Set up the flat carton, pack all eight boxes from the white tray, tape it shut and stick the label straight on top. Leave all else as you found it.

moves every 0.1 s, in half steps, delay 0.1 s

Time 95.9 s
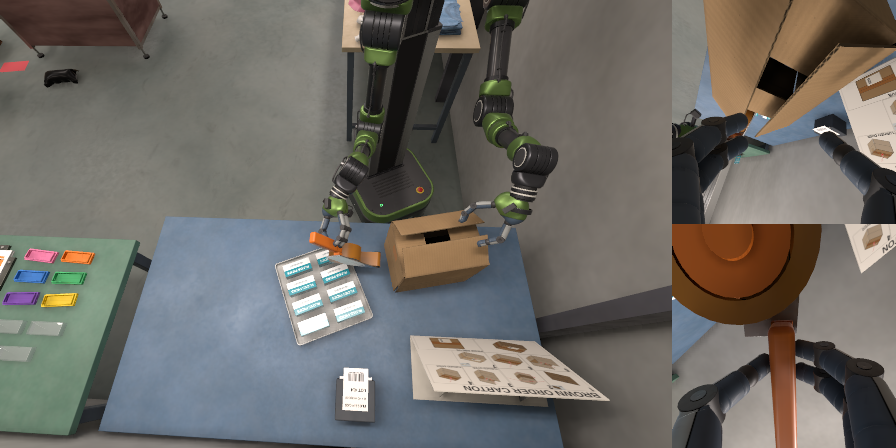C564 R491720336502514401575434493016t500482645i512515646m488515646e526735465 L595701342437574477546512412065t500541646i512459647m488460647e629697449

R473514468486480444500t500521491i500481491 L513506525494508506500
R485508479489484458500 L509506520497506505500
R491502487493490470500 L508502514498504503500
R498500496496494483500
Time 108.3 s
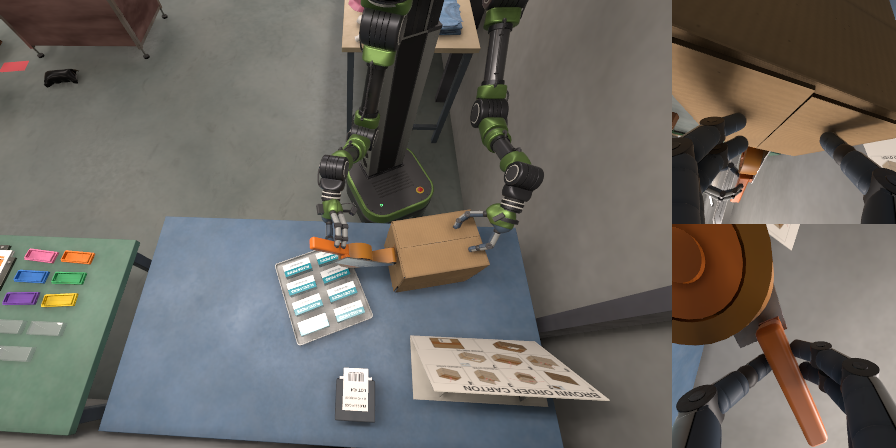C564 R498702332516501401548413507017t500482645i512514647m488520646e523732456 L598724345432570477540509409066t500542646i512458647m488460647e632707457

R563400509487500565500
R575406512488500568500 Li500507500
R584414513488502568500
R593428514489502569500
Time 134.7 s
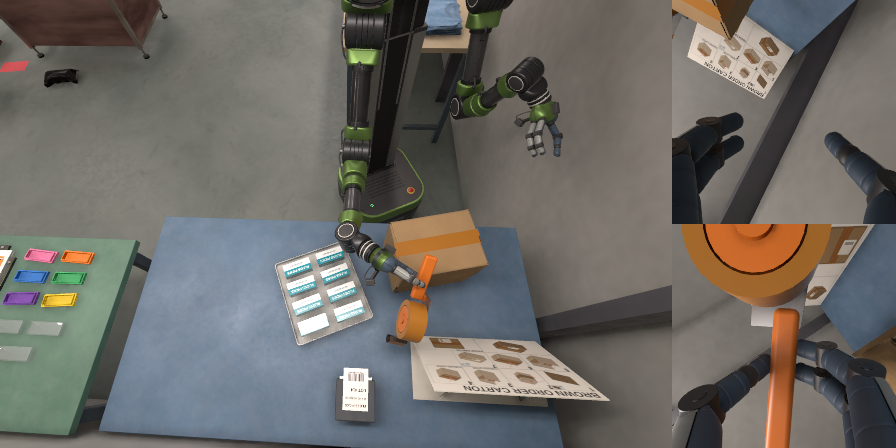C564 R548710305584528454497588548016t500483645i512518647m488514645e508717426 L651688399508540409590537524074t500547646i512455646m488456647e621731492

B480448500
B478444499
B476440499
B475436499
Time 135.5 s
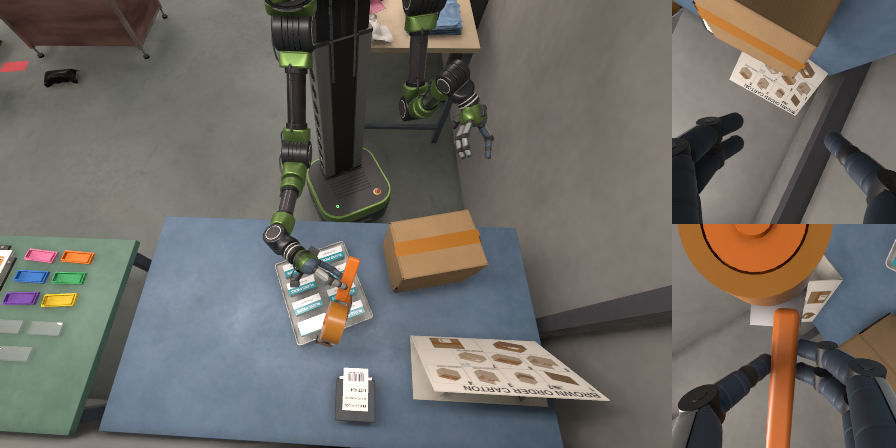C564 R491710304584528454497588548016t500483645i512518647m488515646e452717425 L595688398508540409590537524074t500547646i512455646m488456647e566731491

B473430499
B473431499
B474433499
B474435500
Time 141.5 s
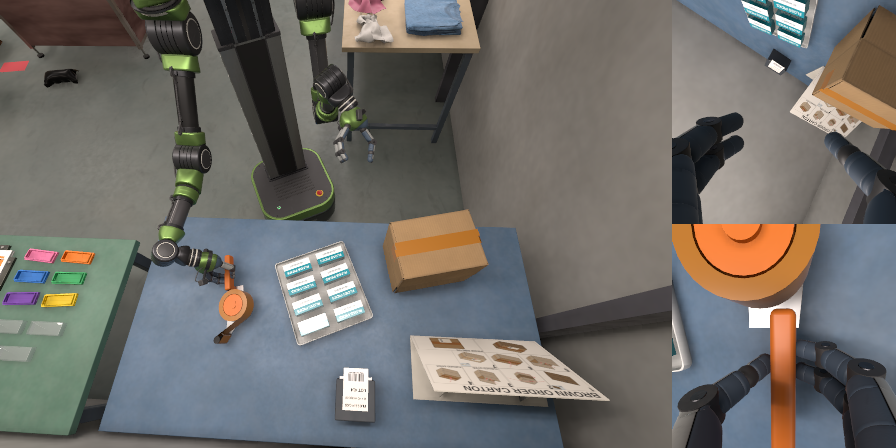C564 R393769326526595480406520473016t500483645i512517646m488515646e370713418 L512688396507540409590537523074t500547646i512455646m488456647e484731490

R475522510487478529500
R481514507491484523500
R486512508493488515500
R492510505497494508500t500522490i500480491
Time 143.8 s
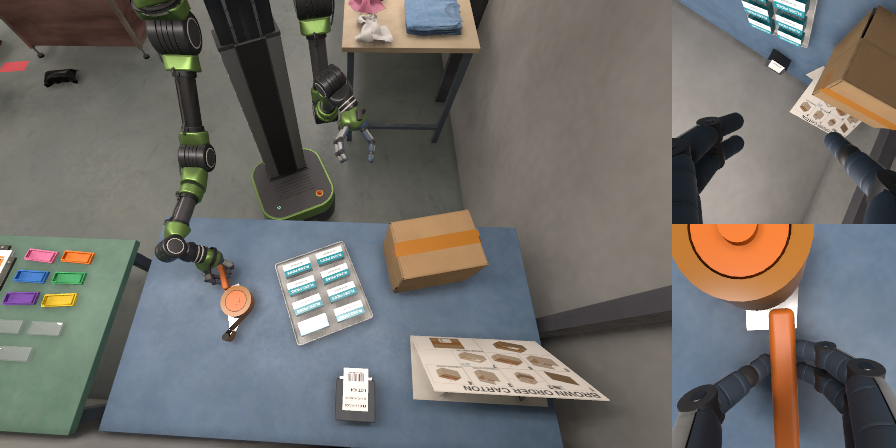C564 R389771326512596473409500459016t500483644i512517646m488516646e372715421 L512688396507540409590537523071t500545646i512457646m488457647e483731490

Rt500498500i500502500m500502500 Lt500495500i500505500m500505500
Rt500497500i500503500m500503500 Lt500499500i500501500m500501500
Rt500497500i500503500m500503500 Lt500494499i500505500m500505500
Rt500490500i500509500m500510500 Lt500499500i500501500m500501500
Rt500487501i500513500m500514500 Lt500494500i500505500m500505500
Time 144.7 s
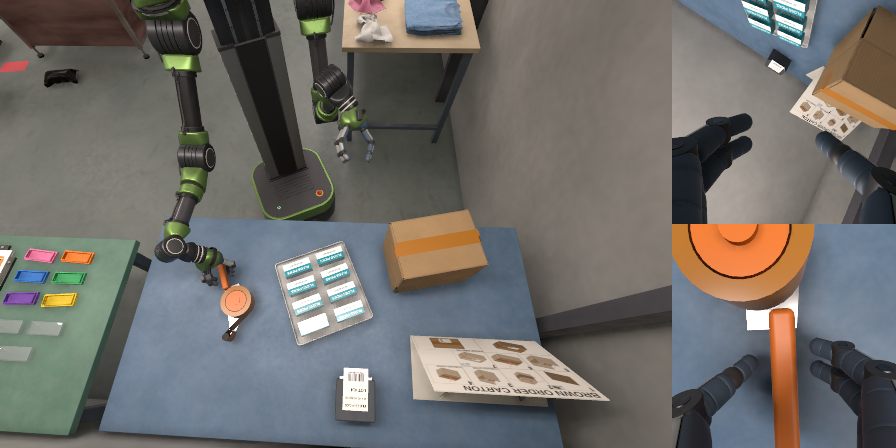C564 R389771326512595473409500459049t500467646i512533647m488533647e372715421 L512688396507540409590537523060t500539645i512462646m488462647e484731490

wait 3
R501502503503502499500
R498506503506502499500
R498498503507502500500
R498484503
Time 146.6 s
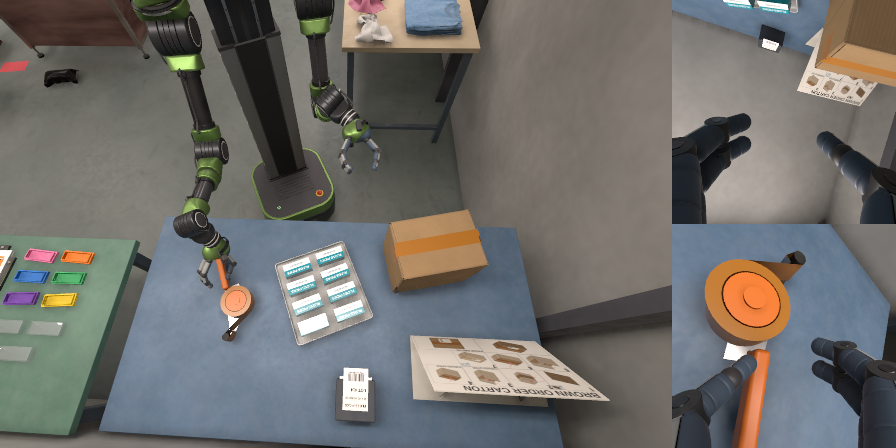C564 R393754320488566426437437454050t500466646i512533647m488533647e380726437 L516691388512522403599508514060t500539645i512462646m488462647e481735503

R517486499445472551500 L510510480483506466500
R518486502445472551500 L509510482482506468500
R517486506447472552500 L508510484482508468500
R520488510447470555500 L505510484485508467500
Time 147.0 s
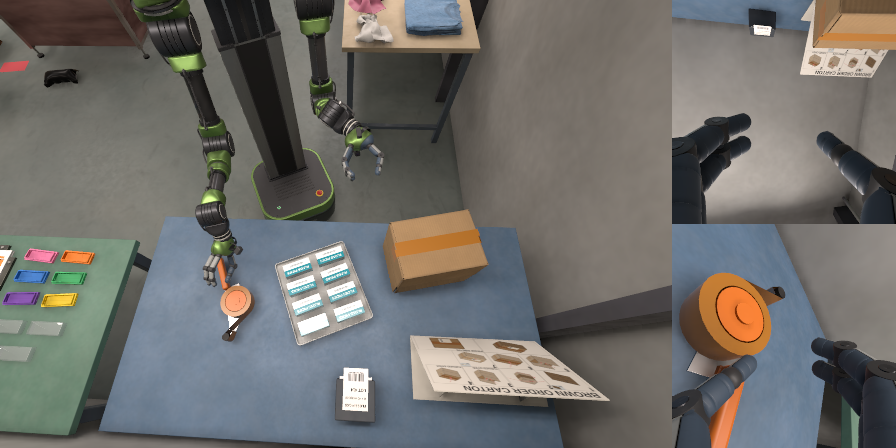C564 R396751319488534407468410471050t500466646i512533647m488533647e381731449 L517692384511510401599489510060t500539645i512462646m488462647e480736508

R519488514449470556500 L504512486485510467500
R522488518449470556500 L504512486487510468500
R521486523450470554500 L504512490488512469500
R524486526450470554500 L503510492490514470500
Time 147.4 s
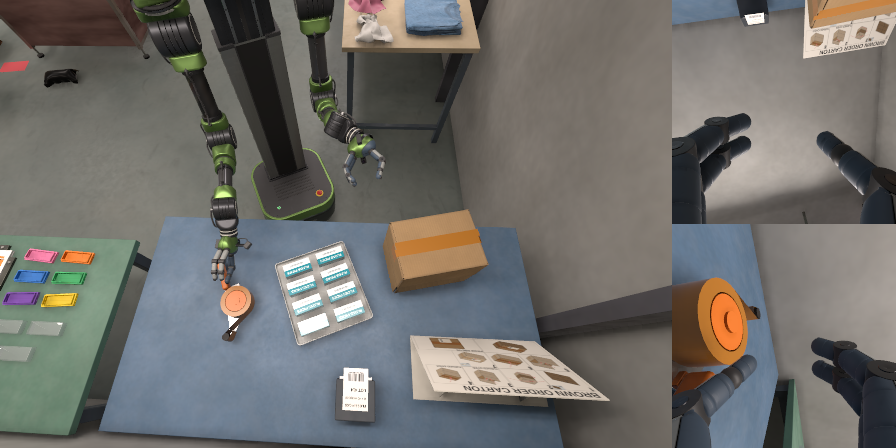C564 R400748321499502400503400498050t500466646i512533647m488533647e380735460 L518694381506500400596471506060t500539645i512462646m488462647e480736512

R525486532450468554500 L501512494491518473500
R527486536450466554500 L500512493492520474500
R530486540453464553500 L500514496494522475500
R530486542453462553500 L500514496494524475500
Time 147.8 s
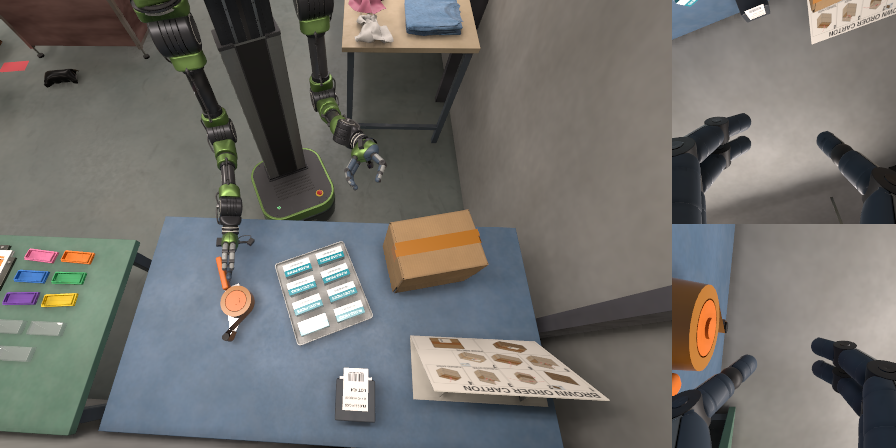C564 R405745327523477406531410530050t500466646i512533647m488533647e378736469 L518696380495496400590456497060t500539645i512462646m488462647e481736513

R533484546452462550500 L501514498496526476500
R531486549451462549500 L501514498496526476500
R533484553448464550500 L500514500498526477500
R532486555448468550500 L499514502498526477500
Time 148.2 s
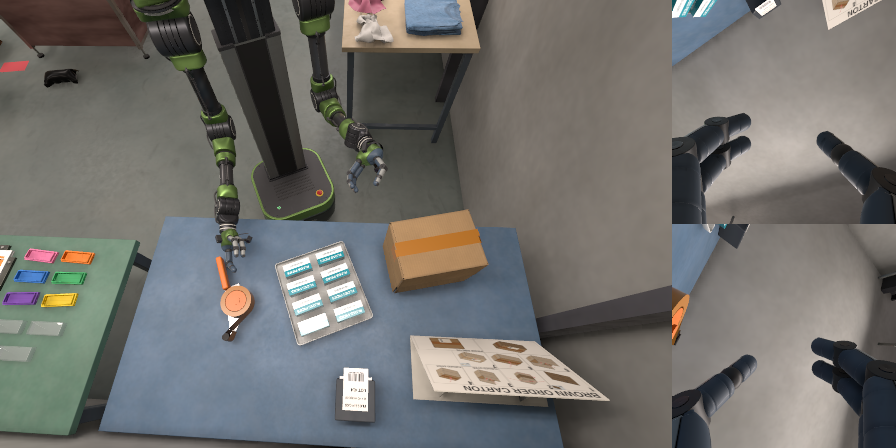C564 R411743335552463423545436562050t500466646i512533647m488533647e377737473 L518699379478496402581443485060t500539645i512462646m488462647e482736512

R532486558445470551500 L499516502499526476500
R530486558443474550500 L499518502499528476500
R531488559442474549500 L500516504501528475500
R531490559442474549500 L500516504503528476500
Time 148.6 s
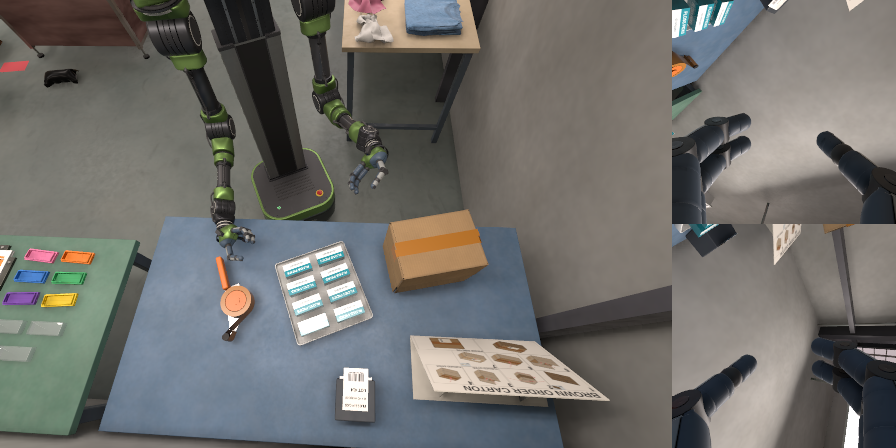C564 R417741345575461447546475585050t500466646i512533647m488533647e376737473 L517702379462499407568432473060t500539645i512462646m488462647e485736509

R531492559442474549500 L500516504506526475500
R530494558443472550500 L500516504508526476500
R527498559445470551500 L499514506510526476500
R525500558447468552500 L500514507513526475500
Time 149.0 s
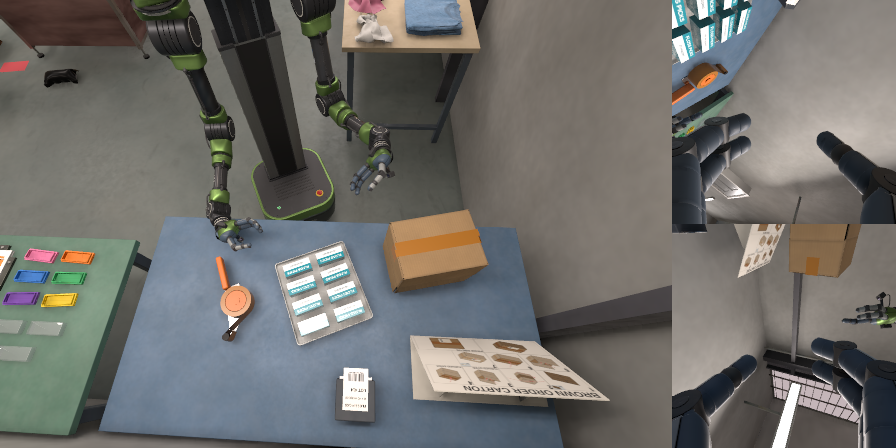C564 R423740356592473473533518593050t500466646i512533647m488533647e376737471 L517706380449510415553425460060t500539645i512462646m488462647e490734504

R525502558448466550500 L500514507517526476500
R524504557449464548500 L502514508520524475500
R520506552453466546500 L502514508519522477500
R515506547458468542500 L502512508518520478500
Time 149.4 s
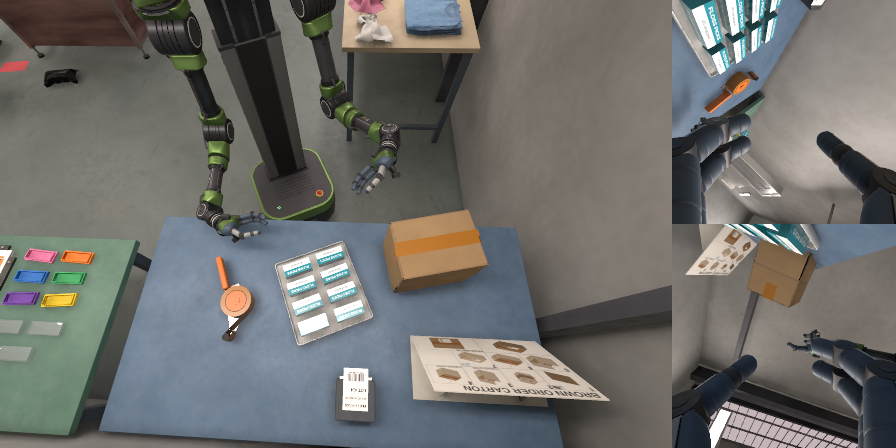C564 R428742366600497497504552585050t500466646i512533647m488533647e375736468 L517709381440527425535424445060t500539645i512462646m488462647e495732499

R512504538466474533500 L500508507515516483500
R508502529476480523500 L499504506512512488500
R504502517487488513500 L500502504507508493500
R501500510494494506500
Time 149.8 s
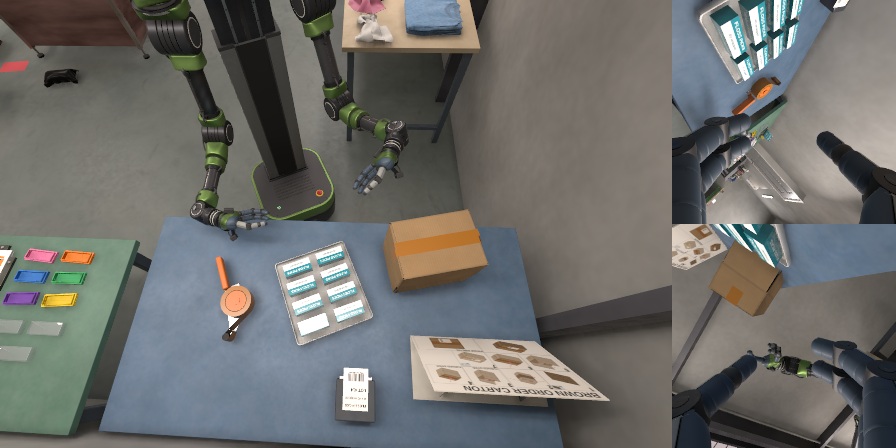C564 R429743372599514509484564575050t500466646i512533647m488533647e375736466 L517710382436537432524426437060t500539645i512462646m488462647e498731496

hold
R499498502
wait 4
L498498499
hold
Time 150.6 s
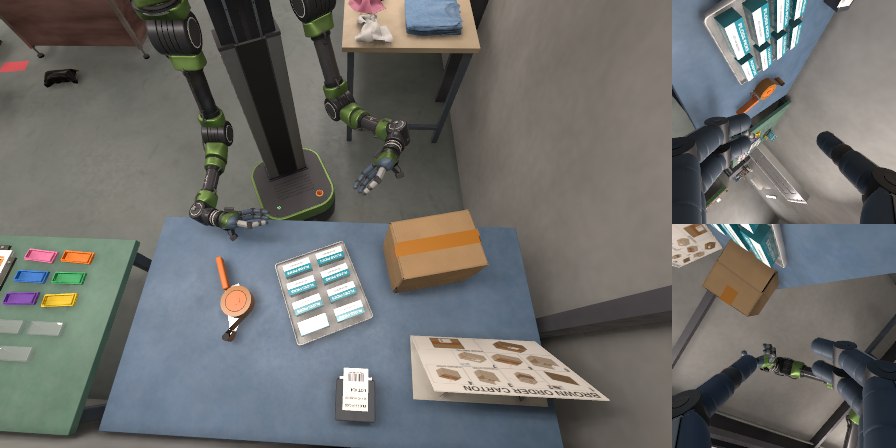C564 R429743372598514510483565574050t500466646i512533647m488533647e375736466 L517711382436538433523426437060t500539645i512462646m488462647e499730495

hold
hold
hold
B502502500
B507508500
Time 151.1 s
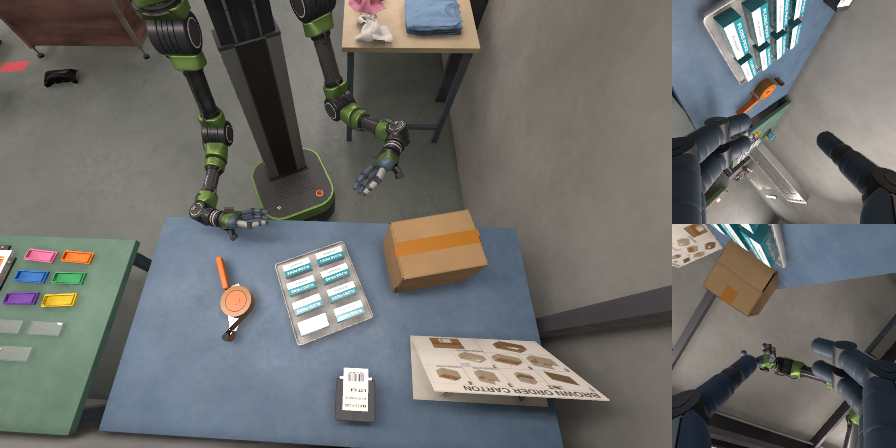C564 R429743372599514510483565574050t500466646i512533647m488533647e375736466 L517711382436538433523426437060t500539645i512462646m488462647e499730495

R500500500 B514515500
B521522500
B527529501
B532535501
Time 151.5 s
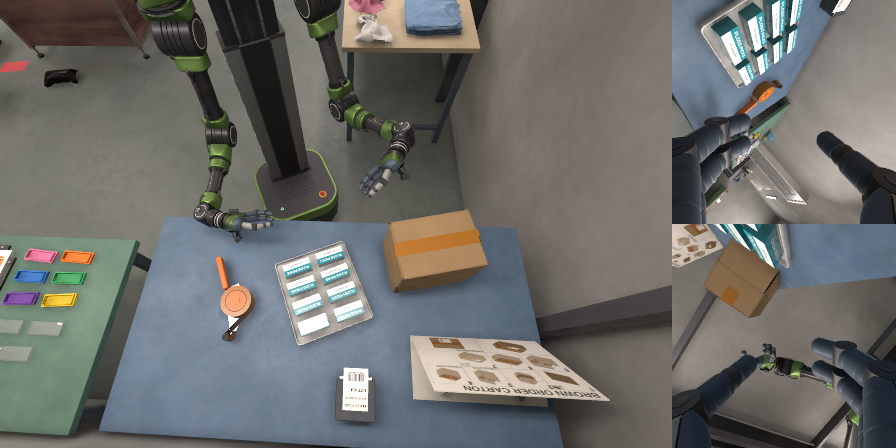C564 R438743369599514510484565574050t500466646i512533647m488533647e386736461 L525710378436538433523426437060t500539645i512462646m488462647e510730491

B537540501
B541545501
B544548501
B546551501
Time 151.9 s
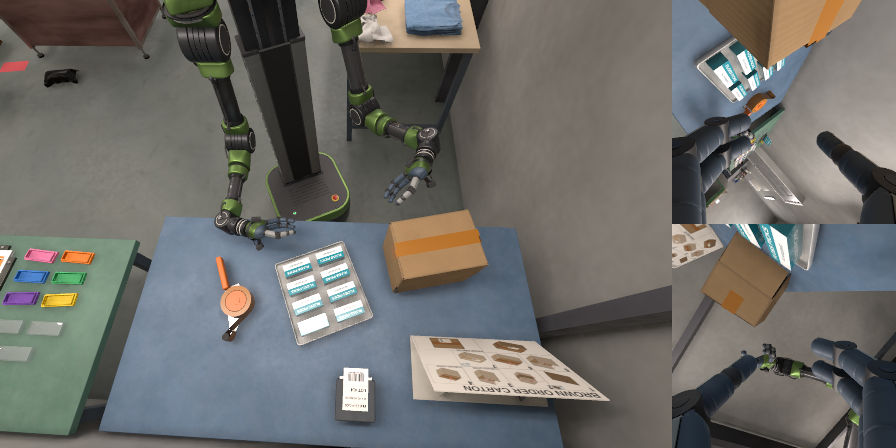C564 R461743360598514510483565574050t500466646i512533647m488533647e409736452 L548710370437538433523426437060t500539645i512462646m488462647e533730483

B548552501
B549553501
B548552502
B546551502
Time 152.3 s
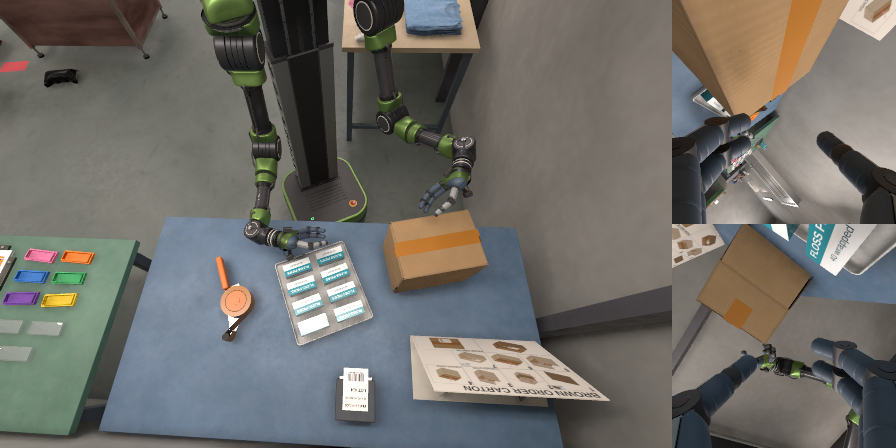C564 R489743350598514510483565574050t500466646i512533647m488533647e438736442 L577711360437538433523426437060t500539645i512462646m488462647e561730473

B544548501
B540544501
B536539501
B531534501
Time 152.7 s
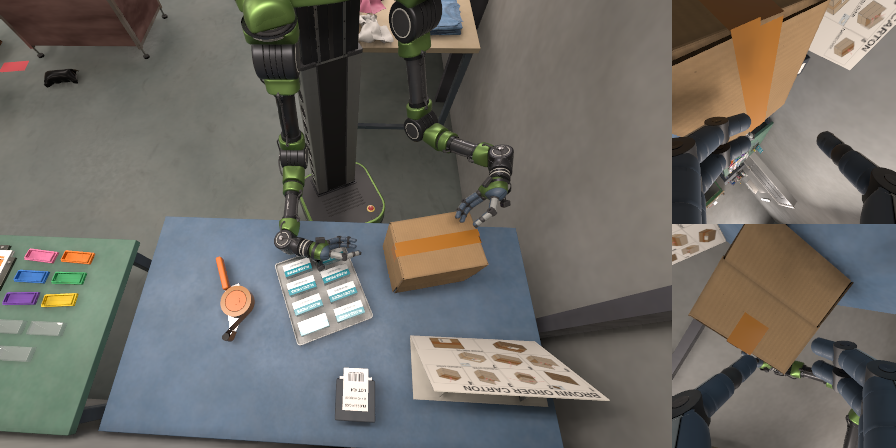C564 R515743341598515511482565574050t500466646i512533647m488533647e462736433 L603711352437538432524426437060t500539645i512462646m488462647e585730464

B526528500
B520521500
B514514500
B507507500
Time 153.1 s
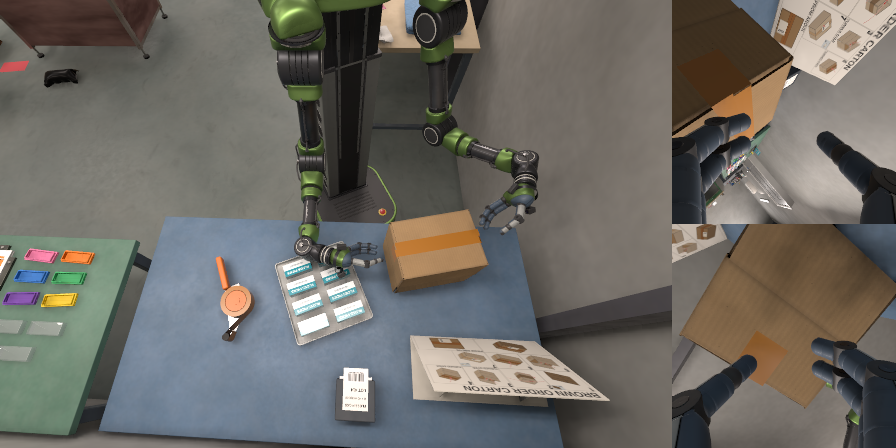C564 R530743336598515511482565574050t500466646i512533647m488533647e474736429 L617711347437538432524426437060t500539645i512462646m488462647e598731460

hold
L493496503
hold
hold
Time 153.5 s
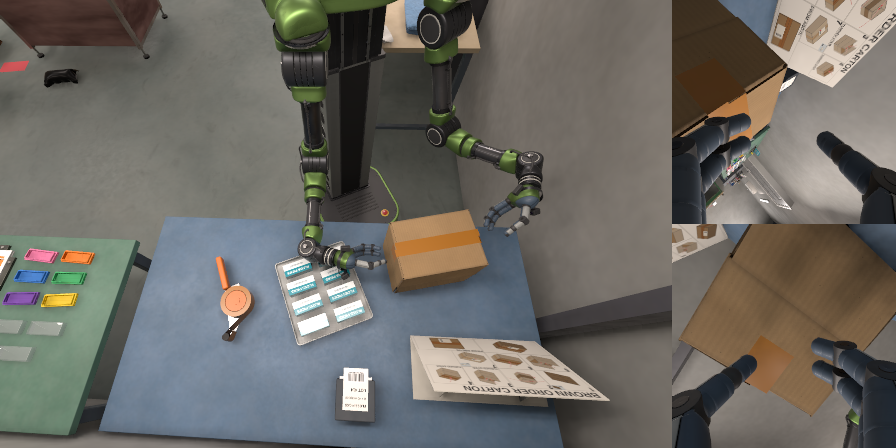C564 R530743336598514511483565574050t500466646i512533647m488533647e475736429 L617710346437538432523426437060t500539645i512462646m488462647e598731460

hold
Rt500495500i500505500m500505500 L508510503501502498500
R502498501501500498500 L513522506500502496500
R503500499502500497500 L520544510504506490500
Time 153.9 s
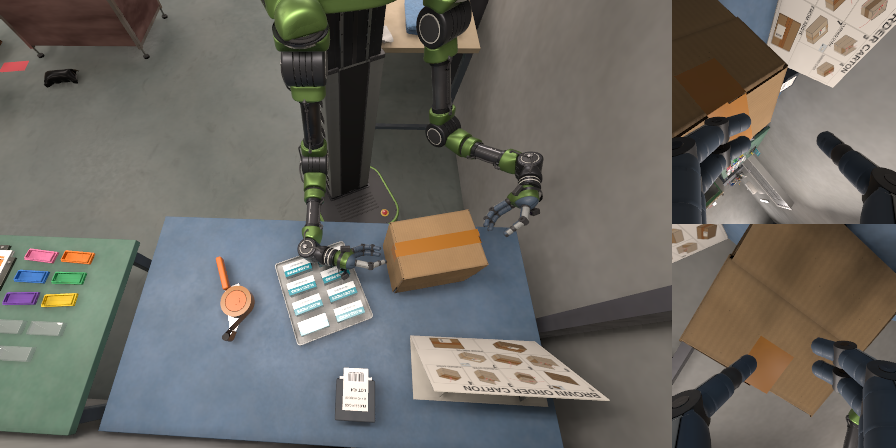C564 R530743335598514511482565574054t500464646i512535647m488535647e475736428 L618712346437538433523426437060t500539645i512462646m488462647e599730459

R504500498503500495500t500498500 L526566512506508487500
R506502494506500494500 L524592511506510483500
R508502495506500494500 L520610510506512483500
R508502495506500494500 L509610508505514484500
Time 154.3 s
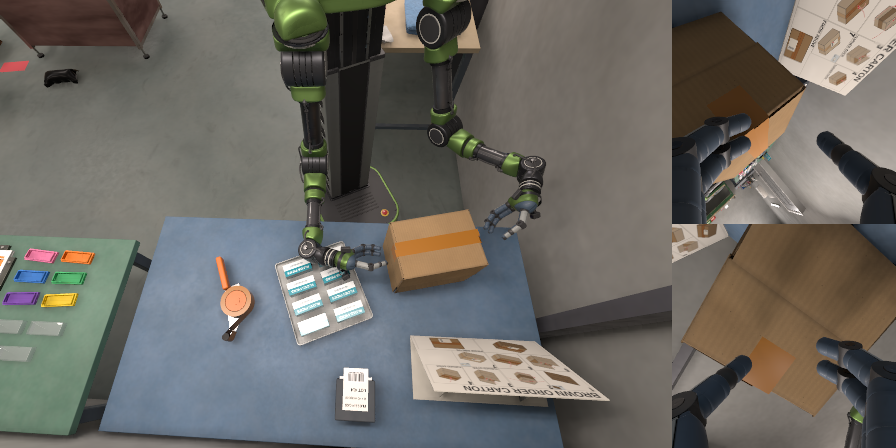C564 R531743335599511511484563576059t500461646i512538647m488538647e475736427 L622724348437545437514426434060t500539645i512462646m488462647e600730459

R507500497503500495500 L500598507506512487500
R504500498502500497500 L495574504505510489500
R503500499502500497500 L493552503
L496528502503504495500
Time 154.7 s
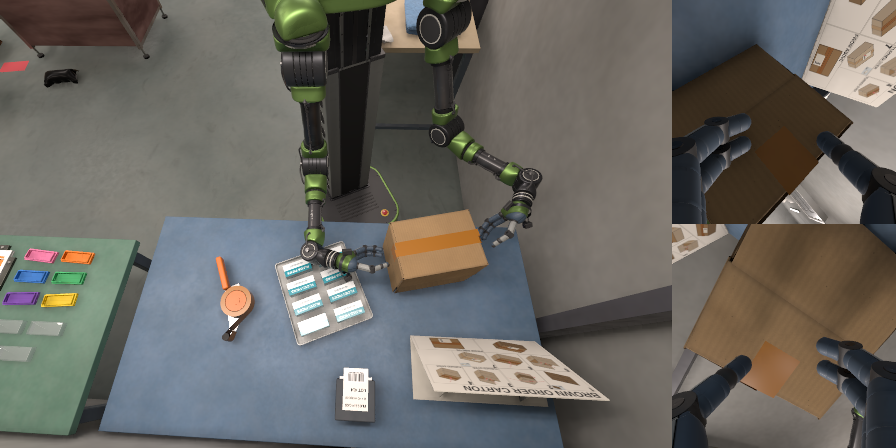C564 R532744334599508511486562577059t500461646i512538647m488538647e475735426 L622741349436552443504428431060t500539645i512462646m488462647e601729458

hold
hold
hold
R503500502 L494498501
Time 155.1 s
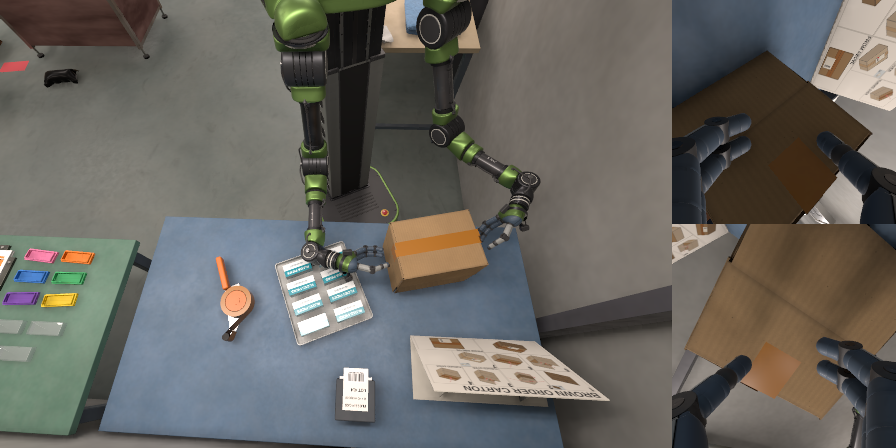C564 R533744334599507511486562578059t500461646i512538647m488538647e475735426 L622743349436553444502429430060t500539645i512462646m488462647e601729458

R508500503 L490496501
R515500502 L483496501
R519498503 L476496501
R526498504 L471498501498500499500
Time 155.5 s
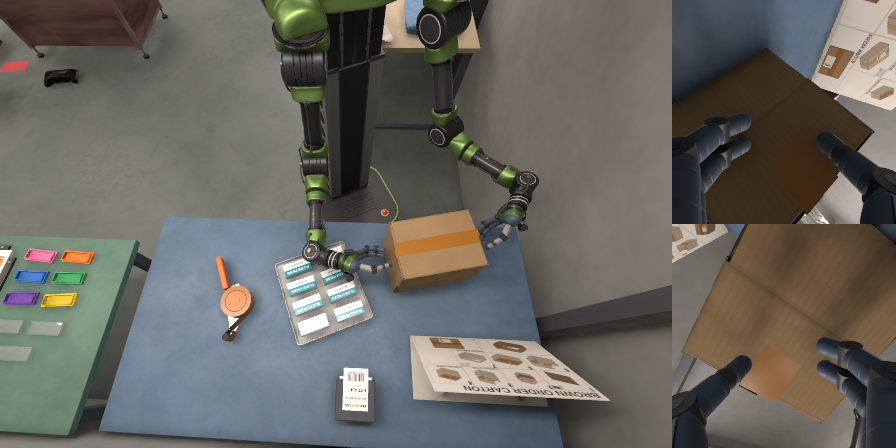C564 R535744334599507511487562578059t500461646i512538647m488538647e475735426 L620743349437553444502429430060t500539645i512462646m488462647e600730459

R527498505 L469498500
R525498506 L472496499
R518494505 L478494500
R512486503504498500500 L487486501505500503500
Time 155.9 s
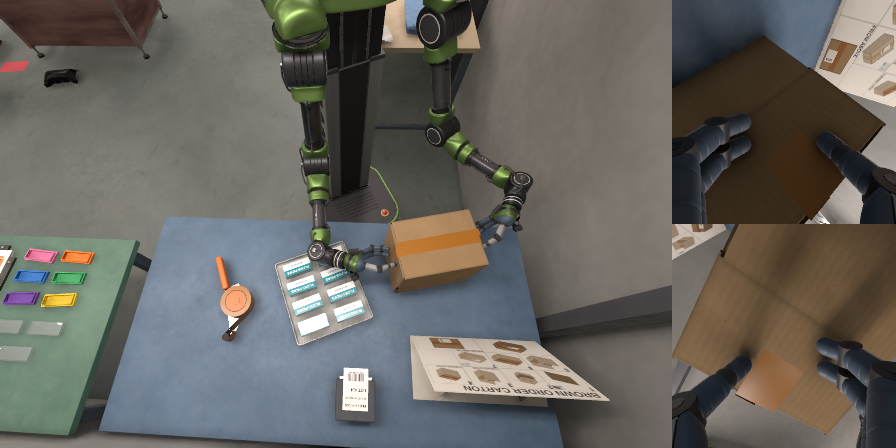C564 R539744334599507511487562578060t500460645i512538647m488538646e476735427 L616743348437554444501428430060t500539645i512462646m488461646e598731460

R512478503512496500500 L492476502509500508500
R515468498522494500500 L494464501519502515500
R518462497532490499500 L498460503529504521500m500503500
R522462495542488498500 L501458503539506527500t500502500
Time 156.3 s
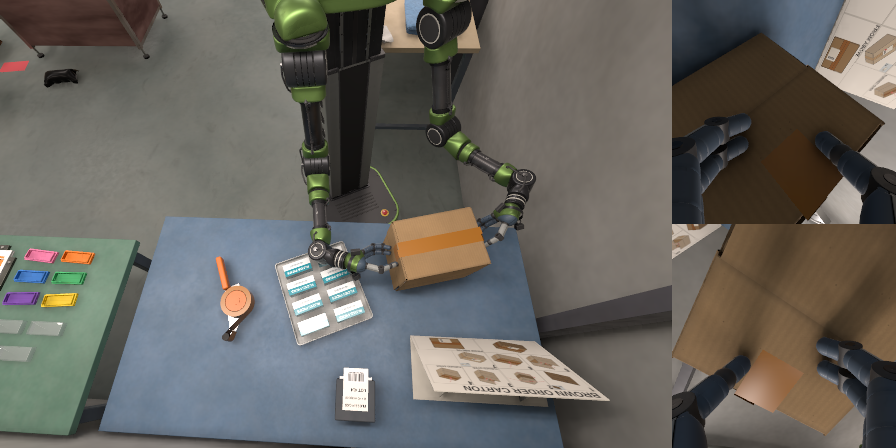C564 R540739334599505515485553584060t500460645i512538647m488538646e476735426 L616738349433555449505436424060t500538645i512462646m488460646e600730458

R525466494550488499500 L502464504545504533500
R526474493554488497500m500501501 L502472504550502537500t500503501m500504501
R526480493556488498500 L504482505551500539500m500505501
R525488494556488498500t500501500 L504490505551498539500
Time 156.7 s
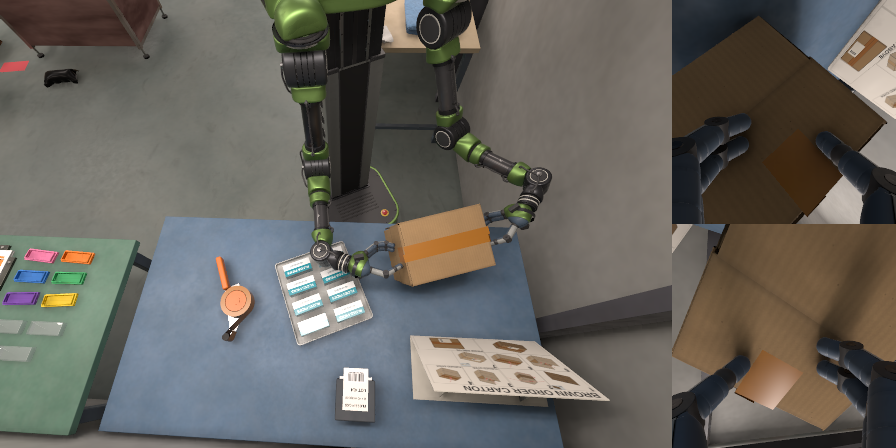C564 R542734332597498523479525595060t500460645i512538646m488537646e477734422 L618733350422552466514461409061t500539646i512462646m488461646e606725451

R527494496556488498500 L502498504548496540500
R527502496556490498500t500502500i500501501 L501504506548494540500t500501500
R525508497556490498500 L500512507547492542500m500503501
R525516497555492499500t500502501 L500520507547488542500
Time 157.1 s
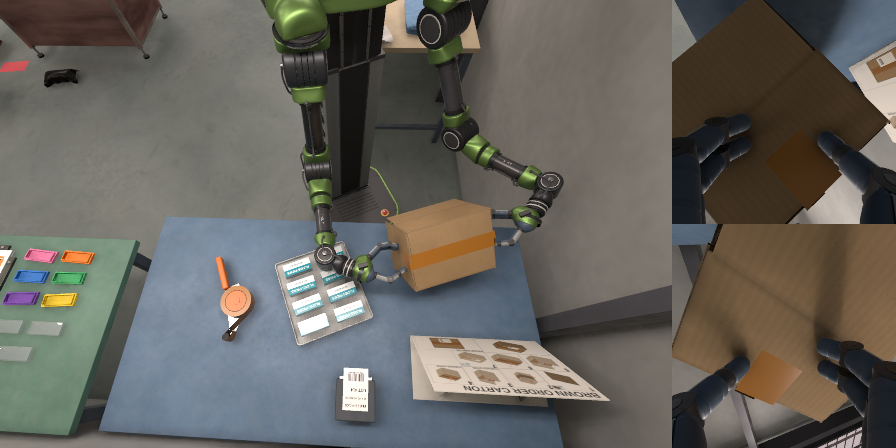C564 R545735330596489526473492596061t500460645i512538646m488538647e478733418 L620733351411539477521492403061t500540646i512462646m488462646e611721447

R525520497555494499500 L500526507547486542500
R525528497557494500500t500503501 L500534507548484540500t500499500m500503502
R525534497557496500500 L500540507546482539500
R525540497556496502500t500503500i500502502 L499546509546480539500
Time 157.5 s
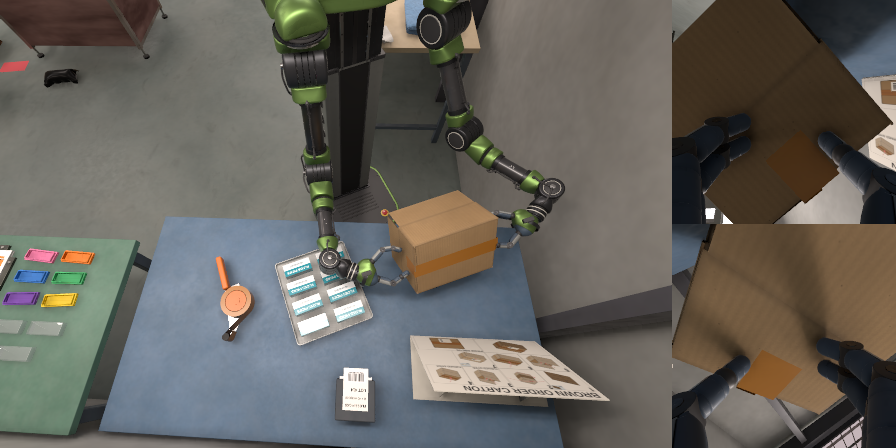C564 R548739328595481524470461587061t500460646i512537646m488538647e479733415 L622738353405522478527525407061t500540646i512462646m488462647e613720446

R525544497554498504500 L497550508545478538500m500503501
R524548499556498505500 L497556508545476538500
R524550499555500507500 L496558510545474538500
R526544500555502507500 L498552511544474535500t500499499
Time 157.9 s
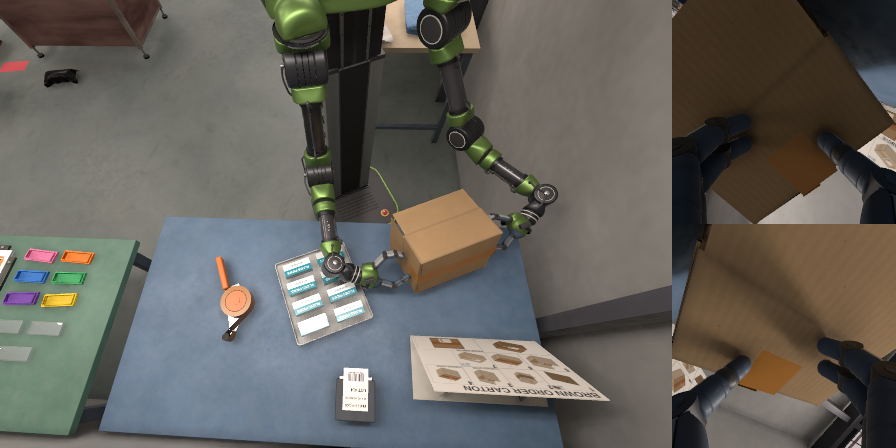C564 R551748327595476518470434569060t500461646i512538647m488538647e480732413 L624746354405505470528554421060t500540646i512462646m488463647e613720448

R527532498554502508500 L498540511544474535500
R525516497555504511500 L498522511544474535500m500501501
R525502497554504513500 L498510511544472535500
R524492499552504514500 L498498511544470535500t500500501
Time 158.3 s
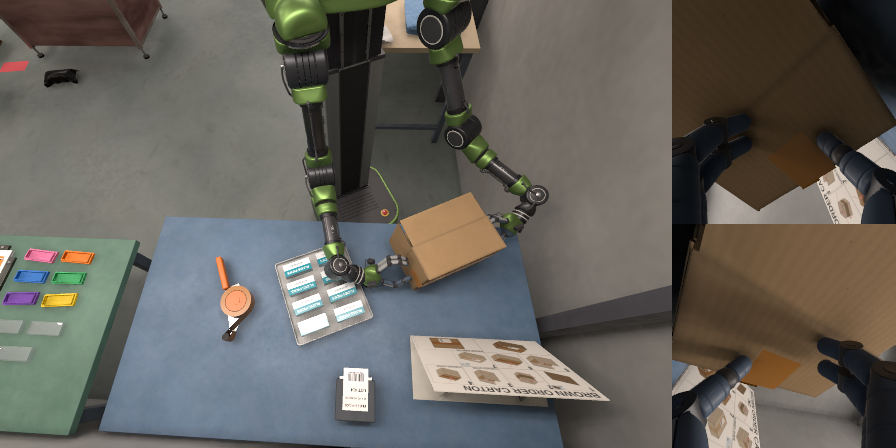C564 R554752325597477509476414545060t500461646i512538647m488538647e481731412 L625751356410494456523578442059t500539645i512462646m488463647e612723452

R524488499552504514500 L498492511542470534500i500500501
R524486499551506516500 L498490511542470534500m500499500
R524488499552506519500t500502499i500501500 L496492510542470534500i500500502m500499499
R526492500551506520500 L496496510543468532500
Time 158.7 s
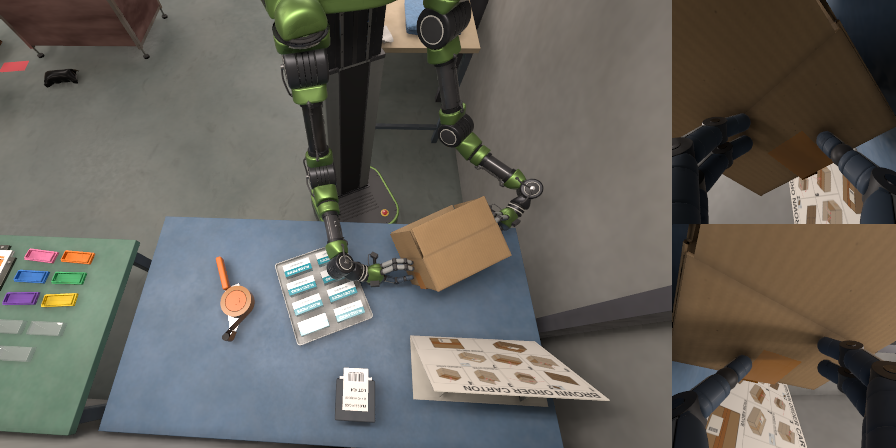C564 R557750324599485499486403517060t500462645i512539647m488538647e482731411 L627750358421489439513594467059t500539646i512462646m488463647e607727458

R527496498550506522500t500501500 L496500510543468532500m500499499
R527500498547506523500i500499500 L496504510545468531500m500499500
R525502497546506524500i500499501 L495506508546468529500
R525508497546506524500t500500501 L495510508545466526500i500501502
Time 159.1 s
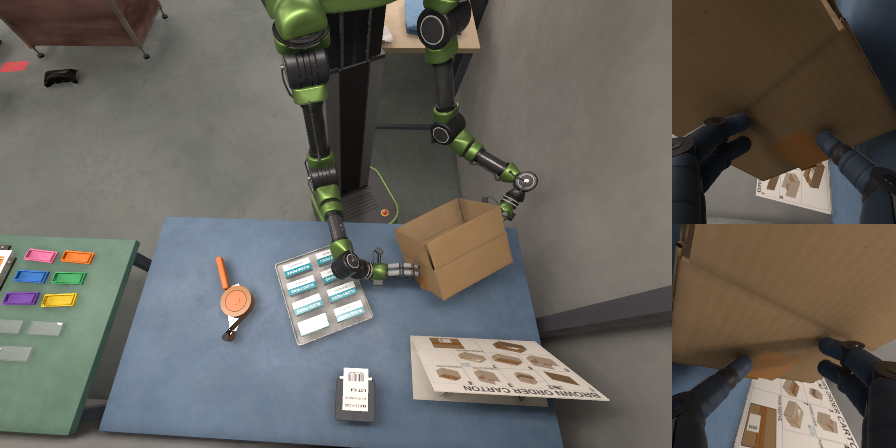C564 R560751322600500493499401488060t500462645i512539646m488538647e483730408 L629751360436494423498600494060t500539646i512462646m488462647e602731463

R525510497545506526500i500499501 L496512507545466526500
R527514498544506528500 L496516507548466526500
R527516498543506530500 L494518506549468524500
R528520497542506531500 L494522506549470524500
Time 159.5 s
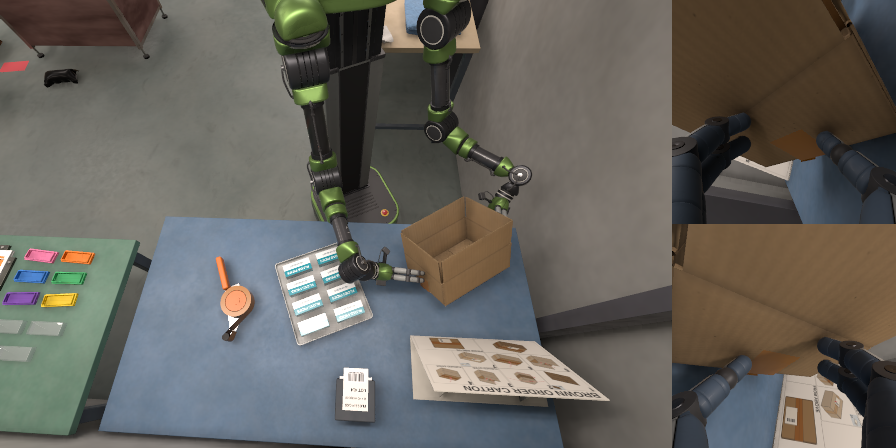C564 R563754321598518491514408462060t500461646i512538647m488538647e487727403 L630754362454508412480596519060t500539646i512462647m488462647e597733468

R528522497542504531500 L495526504550470522500
R528528497541504533500 L495530504551470520500
R527532498539502532500i500499500 L496534502549472519500t500501500
R526536500533502530500 L496536502544476516500i500501500
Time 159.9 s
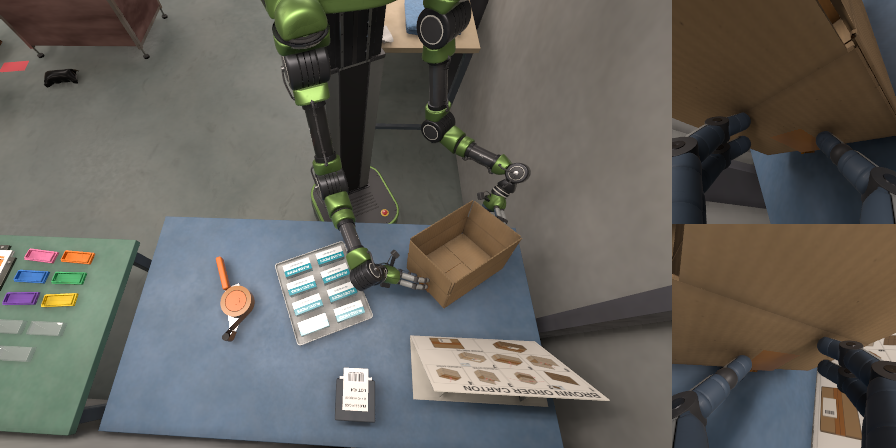C564 R566759319592539494528425441060t500462646i512539647m488538647e492721394 L631759363468529410463584540059t500538646i512461647m488462647e595733468

R523536501529502525500t500499500 L494538501536482514500
R519534503522502518500 L493536500527488510500
R514530504514500511500t500497500i500497500 L493532500517492506500t500503500i500505499
Rt500496500i500496500 Lt500505500i500508499
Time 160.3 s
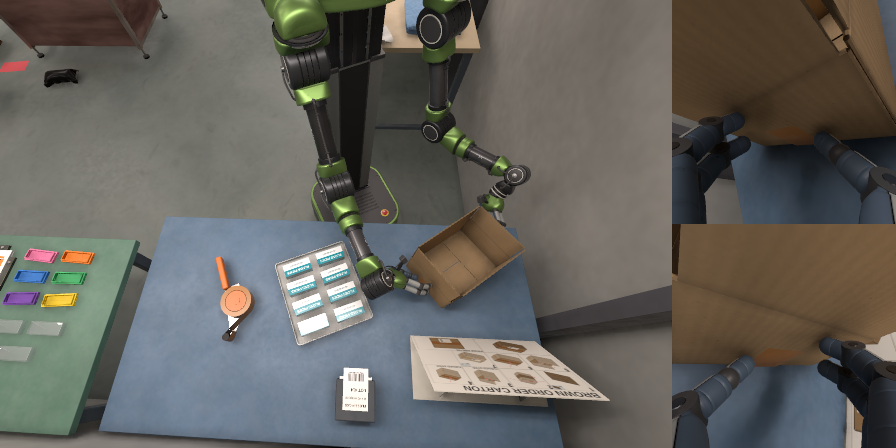C564 R568765318586550499536437431058t500464645i512540647m488538647e496715387 L632765364474542413453573549059t500536645i512458647m488462647e596733467

Rt500495500 L493512496i500508500
Rt500495501 Lt500506501i500507500
Rt500494501i500495500
Lt500505501i500506500
Rt500490501i500499501m500503500 L494504498t500509501i500502500m500496500
R503506507t500489501 L497504501t500519500i500491500m500488500
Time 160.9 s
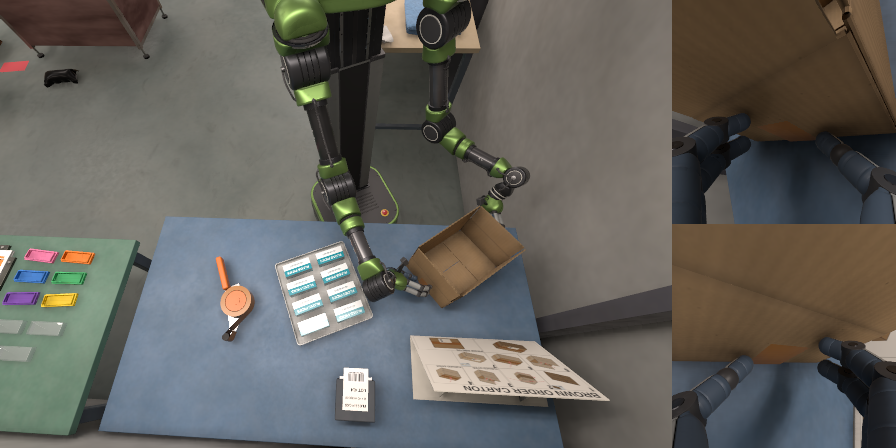C564 R568766318586551500537438430059t500463645i512539646m488538647e497714386 L632766364475544413453572550059t500538645i512462647m488462647e596733466

R496506502t500488500i500500501 L504502505t500531498i500480500m500480500
R488502497t500489500i500501500m500502500 L514496509495500497500t500537496i500470500m500479500
R479498489i500502500 L524488511488500492500t500536492i500474499m500481500
R473496483500502500500t500501500 L531476510475502484500t500524494i500485499m500486500
